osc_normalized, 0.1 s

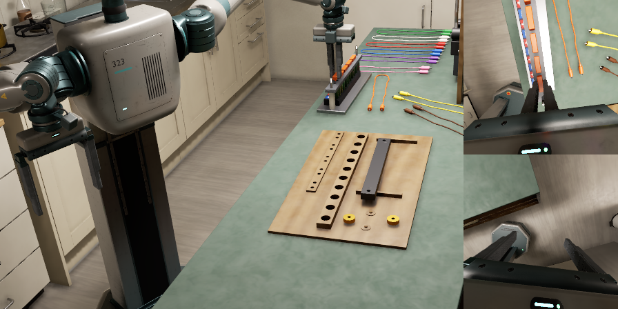R 456 -392 268, 0 0 -100, 0 -100 0, 128. L 174 703 119, 0 0 -100, 89 45 0, 13. Base. Camera 1668 -799 960, -73 50 -47, 61 78 -11

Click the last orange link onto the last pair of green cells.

[0.000, 0.000, 0.000, 0.000, 0.000, 0.000, -1.00, 0.000, 0.000, 0.000, 0.000, 0.000, 0.000, 1.00, 0.000, 0.000, 0.000]
